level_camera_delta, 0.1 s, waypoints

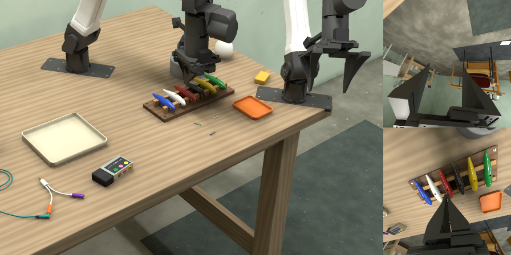R 15 810 1391, 1 100 -3, 87 0 50, 3. L 327 721 1218, -1 78 -62, 100 6 6, 75. Camera 886, 2 57 82, 100 -3 0

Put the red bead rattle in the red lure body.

R500502500500501500497 L500500500
